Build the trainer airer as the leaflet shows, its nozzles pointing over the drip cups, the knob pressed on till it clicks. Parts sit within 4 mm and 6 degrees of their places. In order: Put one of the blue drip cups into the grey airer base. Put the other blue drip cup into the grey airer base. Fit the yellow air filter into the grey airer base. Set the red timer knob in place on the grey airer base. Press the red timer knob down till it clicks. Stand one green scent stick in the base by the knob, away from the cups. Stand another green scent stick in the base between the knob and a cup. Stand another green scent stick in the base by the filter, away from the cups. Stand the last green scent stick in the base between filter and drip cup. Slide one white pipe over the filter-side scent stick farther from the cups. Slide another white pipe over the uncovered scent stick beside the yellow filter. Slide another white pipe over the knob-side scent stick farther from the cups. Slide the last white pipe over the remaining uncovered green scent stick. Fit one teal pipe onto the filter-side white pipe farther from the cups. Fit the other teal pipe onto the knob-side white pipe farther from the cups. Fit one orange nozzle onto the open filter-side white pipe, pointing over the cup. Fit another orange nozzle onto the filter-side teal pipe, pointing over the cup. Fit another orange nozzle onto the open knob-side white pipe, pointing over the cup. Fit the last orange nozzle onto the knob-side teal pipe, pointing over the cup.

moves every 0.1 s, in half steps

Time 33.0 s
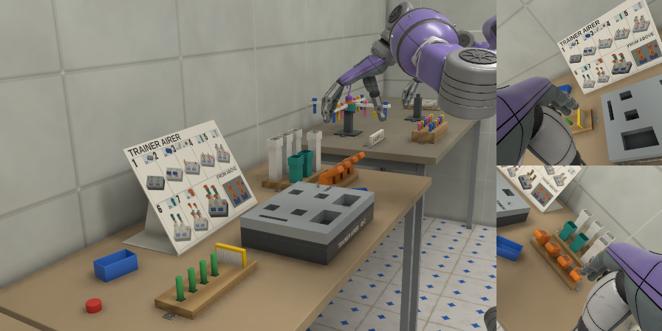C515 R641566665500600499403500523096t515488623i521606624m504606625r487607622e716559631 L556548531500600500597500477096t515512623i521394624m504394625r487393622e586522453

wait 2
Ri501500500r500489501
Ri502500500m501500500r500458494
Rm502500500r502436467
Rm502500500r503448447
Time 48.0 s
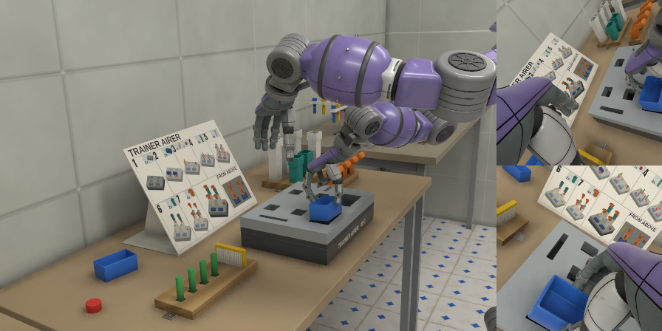C515 R542604551505599490416510553045t515514624i523574626m507574625r490542556e621566587 L513561510500600500530500405096t515512623i521394624m504394625r487393622e584524459

R499504504
hold
R499502504503500501500
R500506500505500503500
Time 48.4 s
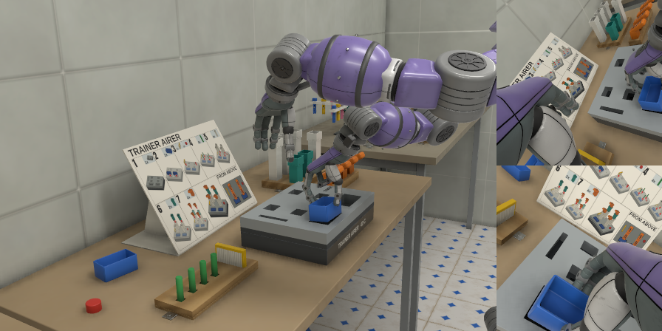C515 R542604551505599490416509553045t515514624i523574626m507574625r490542556e621566588 L513561510500600500530500405096t515512623i521394624m504394625r487393622e584524459

R503512495510500505500
R505520490513500506500e501502496
R505522490513500506500e497498499
R503520495508500506500e496498501
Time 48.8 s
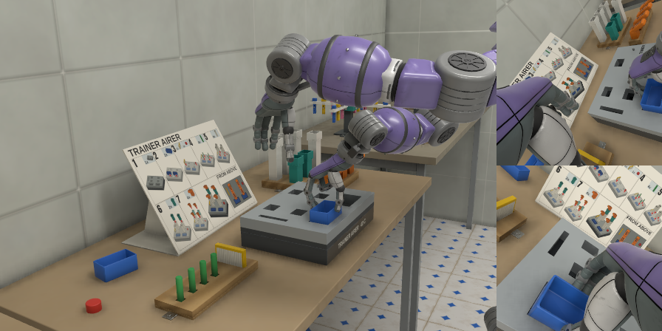C515 R543608550501600498416502554045t515514624i523574626m507574625r490542556e621566587 L513561510500600500530500405096t515512623i521394624m504394625r487393622e584524459

R501518497e499496503
R500514500e499498503
R500508500
hold
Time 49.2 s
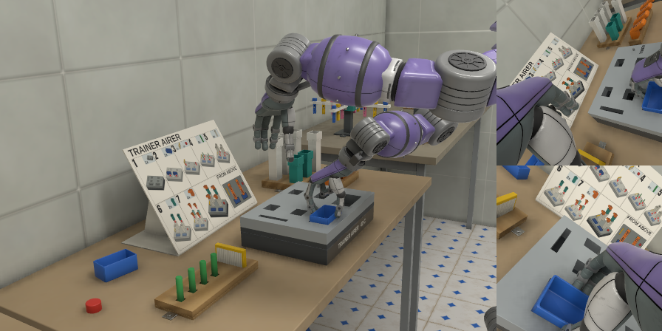C515 R543611550499600499416500554045t515514624i523574626m507574625r490542556e621566587 L513561510500600500530500405096t515512623i521394624m504394625r487393622e584524459

R500500500
R500500500
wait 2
R500500500 Lr500502500
Rt502518498i500492499m499489497r500501500 Li501500500m501500500r500520501
Li502500500r501552487
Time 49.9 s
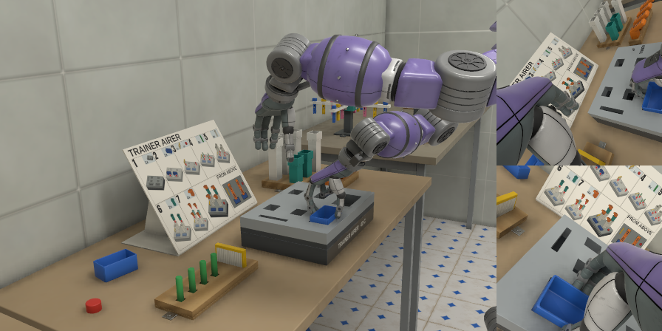C515 R543611550499600499416500554045t515514624i524574626m506574625r490542556e621566587 L513561510500600500530500405096t515512623i521394624m504394625r488398622e584524459

Li502500500m502500500r502563457
Lr502543447
Lr502515460
Li501500500r501502486
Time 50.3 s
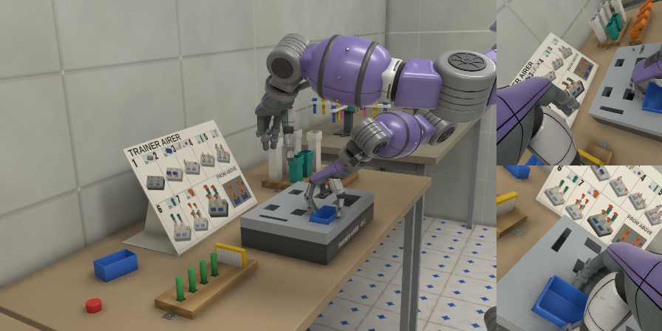C515 R543611550499600499416500554045t515514625i524574626m506574625r490543556e621566587 L513561510500600500530500405096t515512623i523394624m506394625r490460572e584524459

Lr500500494
Rt501514498i500494499m500492498
Rt500505500i500498500m500497500
Rt500499500i500501500m500501500
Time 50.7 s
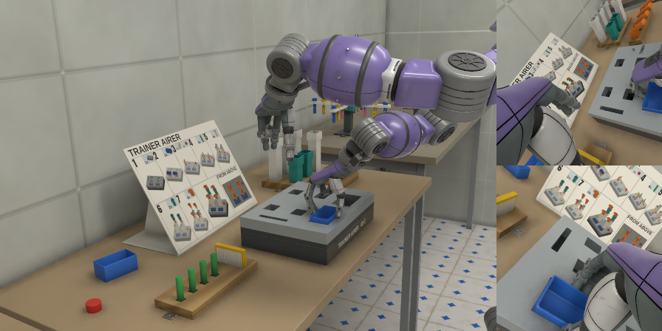C515 R543611550499600499416500554046t515513625i524574626m506574626r490543556e621566587 L513561510500600500530500405096t515512623i524395624m506394625r490460566e584524459

Rt500499500i500501500m500501500
Rt500498500i500502500m500502500
Rt500498500i500503500m500502500
Rt500495500i500507500m500507500r500499502
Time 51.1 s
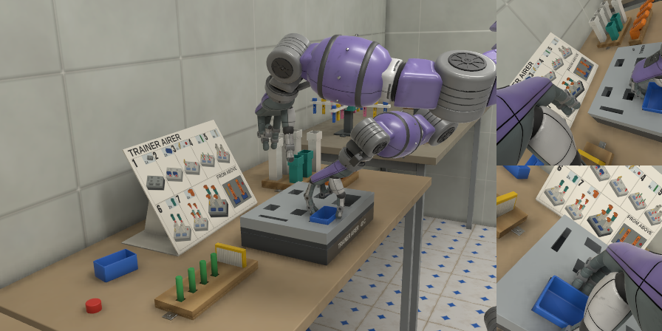C515 R543611550499600499416500554051t515511625i524577626m506577626r490543556e621566587 L513561510500600500530500405096t515512623i524395624m506394625r490460566e584524459

Rt500495500i500509500m500509500r500499505
Rt500498500r500497506
Rr500498506
Rr500499505
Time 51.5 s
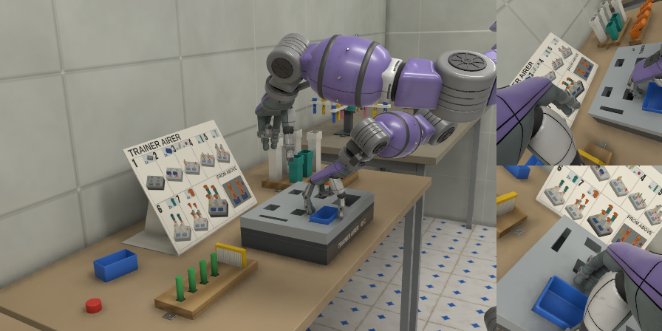C515 R543611550499600499416500554063t515508625i524585626m506585626r490540563e621566587 L513561510500600500530500405096t515512623i524395624m506394625r490460566e584524459

Rr500500504
R500496500
R500478500
R502456506500496500500
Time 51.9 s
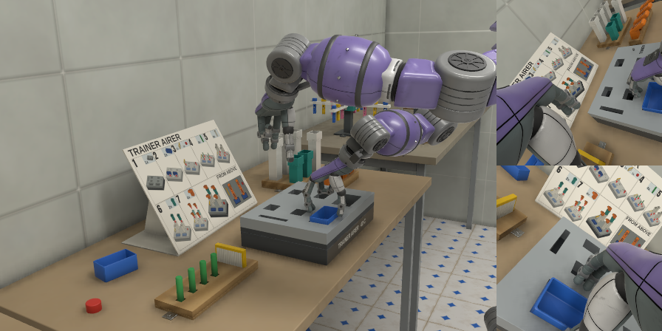C515 R543608550499600499415500553062t515508625i524585626m506585626r490540566e621566588 L513561510500600500530500405096t515512623i524395624m506394625r490460566e584524459

R507442527500482500500
R514440550500464500500
R518450570502452499500
R520458575502448499500e528484613
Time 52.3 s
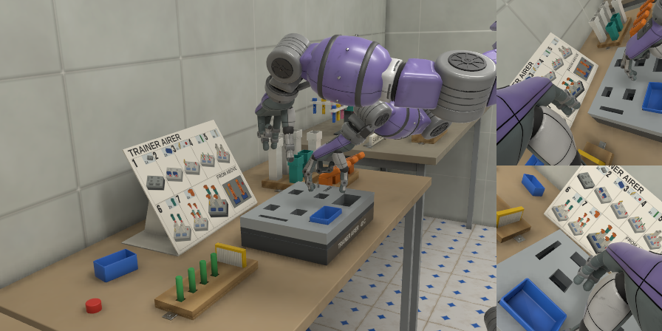C515 R546597561499600500405499530062t515508625i524585626m506585626r490540566e623565602 L513561510500600500530500405096t515512623i524395624m506394625r490460566e584524459

R522464575499446498500
R523462577499444498500
R523464577500446500500
R521464577500446500500
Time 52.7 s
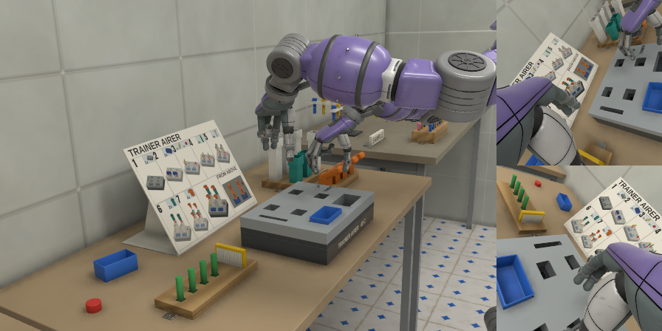C515 R550589576499600500400499491062t515508625i524585626m506585626r490540566e631559623 L513561510500600500530500405096t515512623i524395624m506394625r490460566e584524459

R520466575499446498500
R520464575499446498500
R521464577499446498500
R521464577500446500500
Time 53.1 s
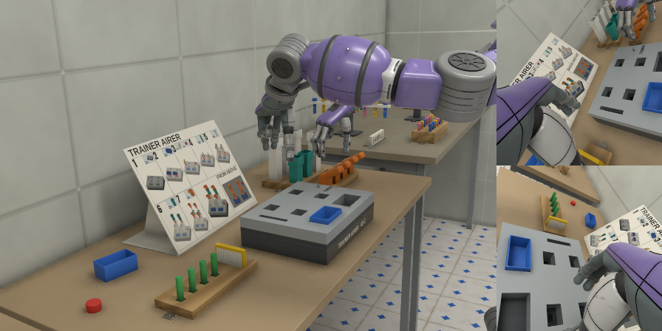C515 R555582592500600500411500454062t515508625i524585626m506585626r490540566e639551638 L513561510500600500530500405096t515512623i524395624m506394625r490460566e584524459

R523466577500446500500
R522464575499446498500
R522464575499446498500
R519464574500446500500
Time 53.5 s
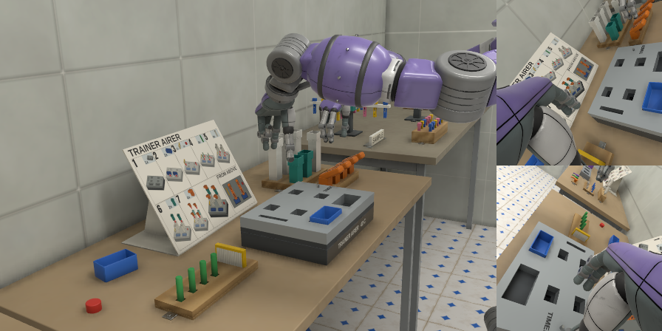C515 R559575608500600500434500425062t515508625i524585626m506585626r490540566e643543645 L513561510500600500530500405096t515512623i524395624m506394625r490460566e584524459

R521464577500444500500
R521464577502444499500
R522464575502444499500
R521466573501444497500
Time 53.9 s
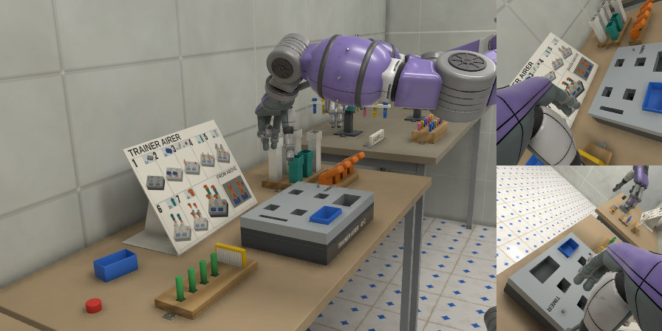C515 R564567623499600500468499405062t515508625i524585626m506585626r490540566e640537646 L513561510500600500530500405096t515512623i524395624m506394625r490460566e584524459

R521468571501448497500
R518468568501450497500
R515474554502460499500
R511484534502472499500
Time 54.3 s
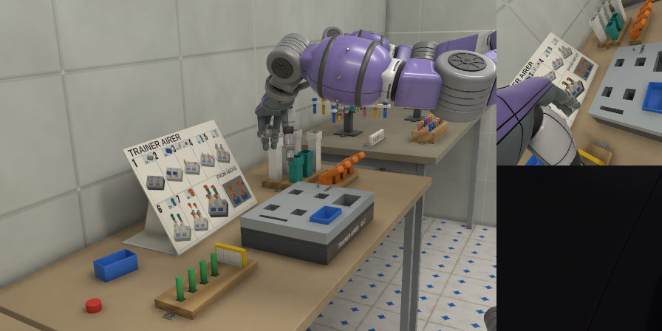C515 R567561636500600499499499400062t515508625i524585626m506585626r490540566e633529644 L513561510500600500530500405096t515512623i524395624m506394625r490460566e584524459

R505494517502486499500
R502498506
hold
hold
B500501499
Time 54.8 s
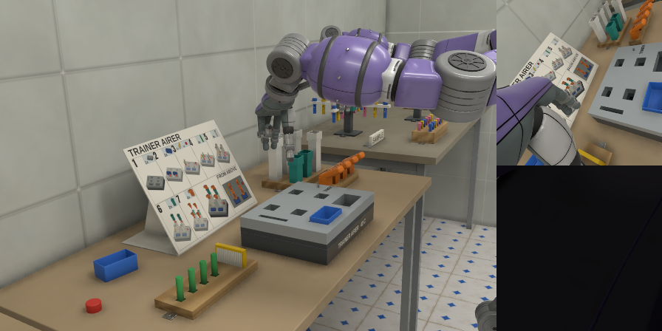C515 R568560637500600500503500400062t515508625i524585626m506585626r490540566e631527643 L513561510500600500530500405096t515512623i524395624m506394625r490460566e584524459

B501503497
B502507493
B504511488
B505515484
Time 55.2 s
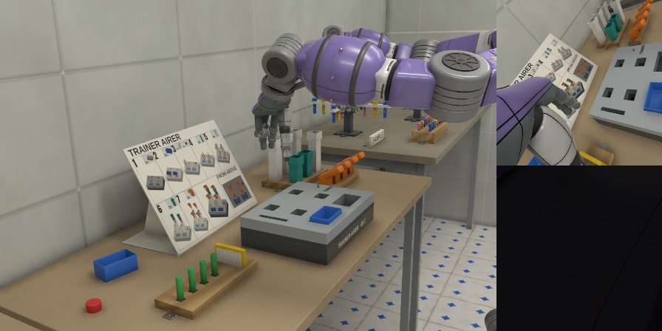C515 R569560637500600500501500400062t515508625i524585626m506585626r490540566e632528642 L511560511500600500528500404096t515512623i524395624m506394625r490460566e581524459

B506518481
B507521477
B509524473
B510527471
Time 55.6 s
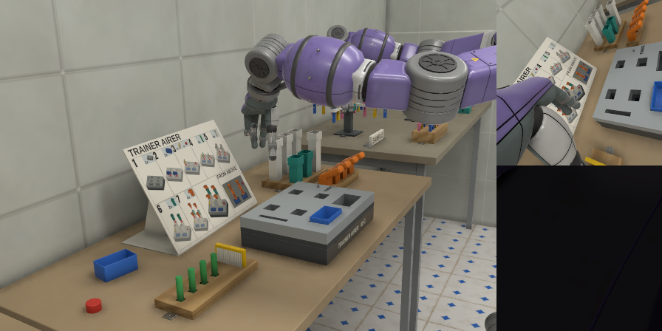C515 R571560636500600500494500400062t515508625i524585626m506585626r490540566e634528637 L505560515500600500521500402096t515512623i524395624m506394625r490460566e572524458

B511530467
B512533465
B513535462
B513536461
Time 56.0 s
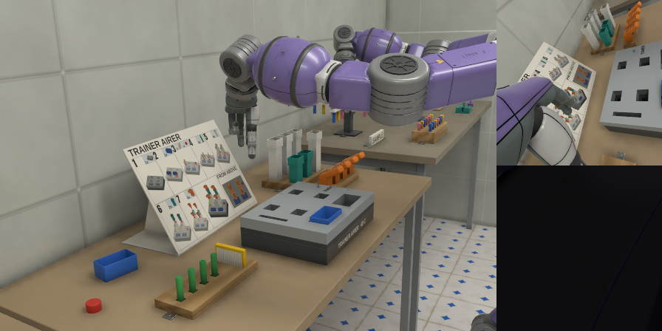C515 R574560635500600500484500401062t515508625i524585626m506585626r490540566e637528629 L495561520500600500511500401096t515512623i524395624m506394625r490460566e557524457

B514538458
B515539457
B515540456
B515541456
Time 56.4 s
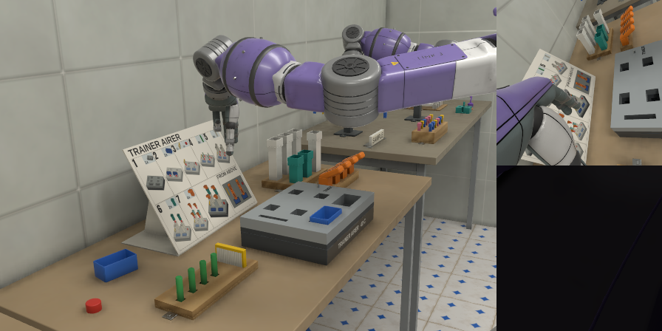C515 R578560633500600500472500404062t515508625i524585626m506585626r490540566e639528620 L486561529500600500499500400096t515512623i524395624m506394625r490460566e540524458

B515541456
B515540457
B515539457
B515540456
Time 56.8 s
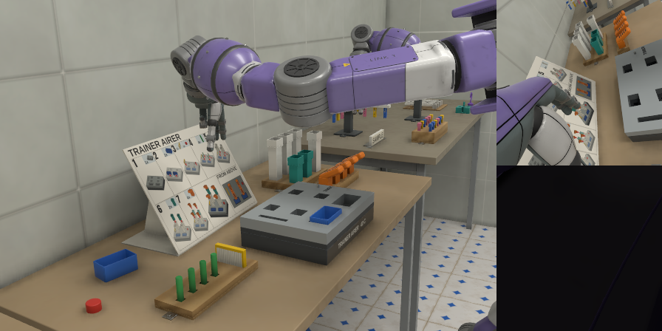C515 R581560630500600500460500408062t515508625i524585626m506585626r490540566e641528610 L477560539500600500486500401096t515512623i524395624m506394625r490460566e521524462

B514538459
B513537461
B513535462
B512532465
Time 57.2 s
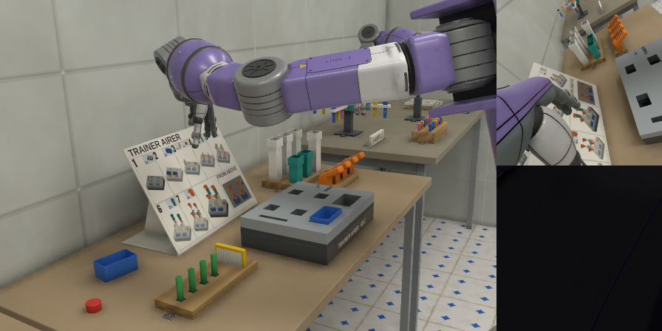C515 R583560627500600500450500413062t515508625i524585626m506585626r490540566e640528600 L470560548500600500475500403096t515512623i524395624m506394625r490460566e505524467

B511530467
B509527471
B508524474
B507520478
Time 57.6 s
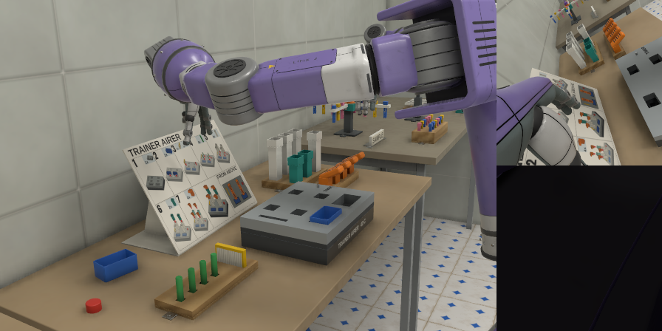C515 R585560625500600500443500418062t515508625i524585626m506585626r490540566e640528593 L465561556500600500467500406096t515512623i524395624m506394625r490460566e493524472

B506517481
B505514484
B504511489
B503507493
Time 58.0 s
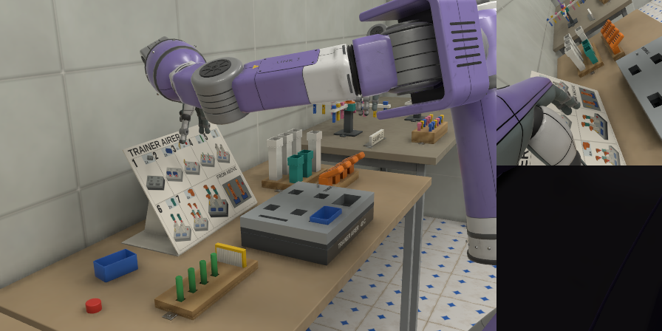C515 R586560624500600500440500420062t515508625i524585626m506585626r490540566e639528589 L463561560500600500463500407096t515512623i524395624m506394625r490460566e487524476

hold
hold
R502500501
hold
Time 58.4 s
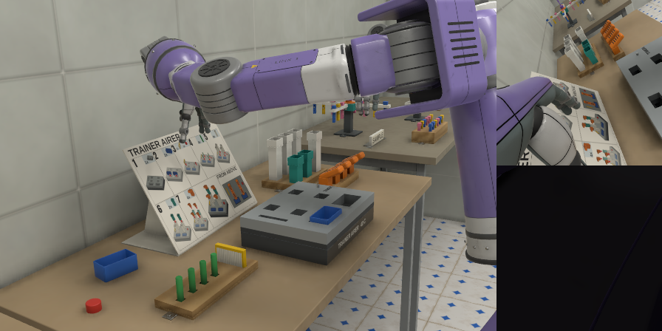C515 R586560624500600500439500420062t515508625i524585626m506585626r490540566e639527589 L463560560500600500463500407096t515512623i524395624m506394625r490460566e486524476

hold
hold
hold
hold
R500506500e497510501 L500508500e501512503
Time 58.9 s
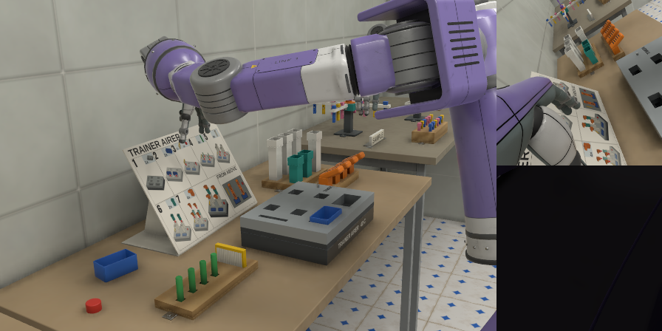C515 R586560624500600500439500420062t515508625i524585626m506585626r490540566e639527589 L463561560500600500463500407096t515512623i524395624m506394625r490460566e486524476

R500524500498500499500e490538501 L500526500498500499500e503546509
R500546500e486568503 L502548501e503578514
R500558500e491580503 L502558501498500499500e501592513
R500550500e501568506 L500550500e502586511
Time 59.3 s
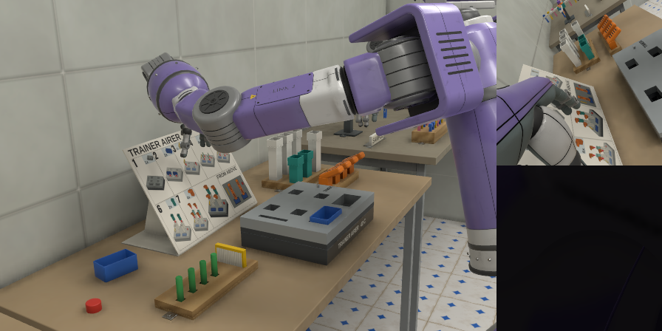C515 R586570624500600499439499420062t515508625i524585626m506585626r490540566e637539589 L463571560501600499463499407096t515512623i524395624m506394625r490460566e487537478

R503540499e506554506 L498538499e501574510
R502534501e506548509 L500534500e500568512
R499518502502500501500e505540510 L499518502502500501500e498558513
L500504500e502536511
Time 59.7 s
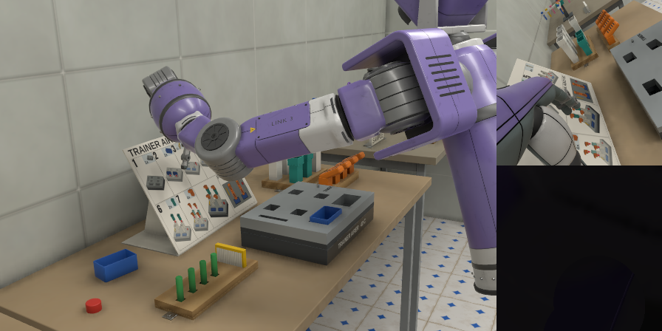C515 R586576624500600500440500420062t515508625i524585626m506585626r490540566e638550591 L463577560500600500463500407096t515512623i524395624m506394625r490460566e487552480

R500496500 L500494500e503512507
R500496500
hold
hold
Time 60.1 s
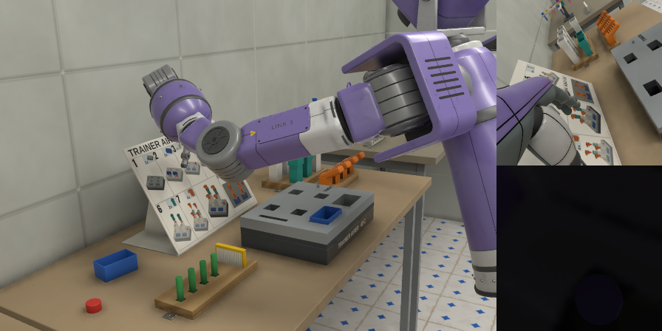C515 R586576624500600500439500420062t515508625i524585626m506585626r490540566e638550591 L463576560500600500463500407096t515512623i524395624m506394625r490460566e487553481

L485508490500490500500t500497501i500506501m500503500
L469516478500478500500t500491501i500512501m500509500
L447526461500464500500t500488501i500514501m500512500
L430532450500452500500t500488500i500512500m500512500
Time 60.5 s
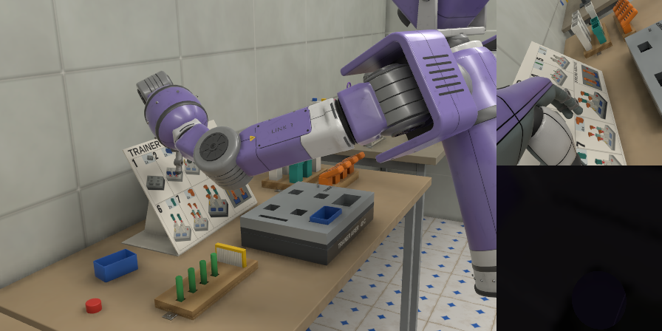C515 R586576624500600500439500420062t515508625i524585626m506585626r490540566e638550591 L455579555500600500481500402081t515502624i524408626m506404625r490460566e486555477

L420538443500444500500t500489500i500504500m500512500
L418538442502444501500t500495500i500504500m500505500
L417540441501442503500t500494500i500503500m500505500
R500500500 L415540440499442502500t500495500i500502500m500501500
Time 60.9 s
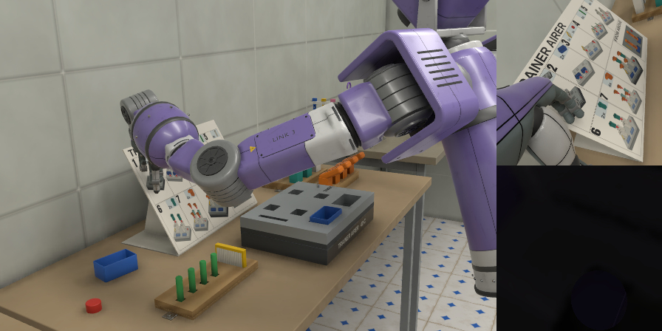C515 R586576624500600500439500420062t515508625i524585626m506585626r490540566e638550591 L438587543500600500522500402066t515494624i524413626m506412625r490460566e486559465

L418540442500442500500t500485500i499506500m500506500r500500498
L418542442500444500500t500497500i500501500m500502500r501500500
L422552444500446500500t500502500r500500501
L427566448499450502500t500507500r500500501
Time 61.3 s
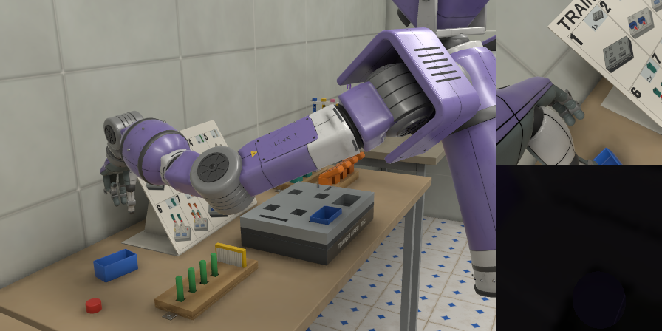C515 R586576624500600500439500420062t515508625i524585626m506585626r490540566e638550591 L422597531501600500557500418059t515489624i524415626m506415625r490460566e486561460

L444580461499460502500
L461588475499474502500
L483578489501488503500
L495562497499496502500
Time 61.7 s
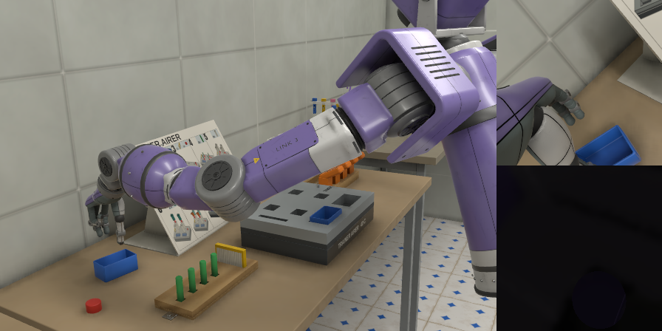C515 R586576624500600500439500420062t515508625i524585626m506585626r490540566e638550591 L415613526500600500570500429062t515492624i524415626m506415625r490460566e488565461

L500536500
L502512501500500500500
L500502500
hold
